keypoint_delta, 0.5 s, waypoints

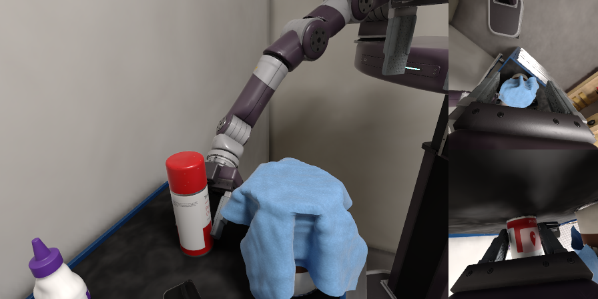R -70 333 382, -34 53 -78, 91 -1 -41, 63. L 242 65 333, 0 100 0, 9 0 -100, 94. Camera 364, -3 42 91, 100 7 0

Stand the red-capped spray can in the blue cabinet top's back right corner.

R500482499507500498489501504 L501500500
